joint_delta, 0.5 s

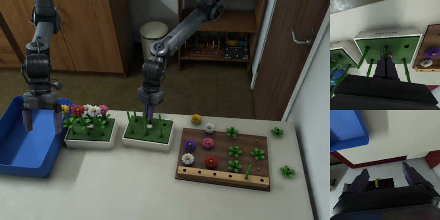R joints -13 19 -13 121 -8 -71 29, 450 -219 1042, 57 0 -82, 0 100 0, 94. L joints -31 14 -37 110 25 -56 -6, 233 88 877, 32 -12 -94, 35 94 0, 8. Torso joints 639. Base. Camera 964 294 1787, -64 -12 -76, -12 99 -5

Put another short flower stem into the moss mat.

L501496506485487511508499
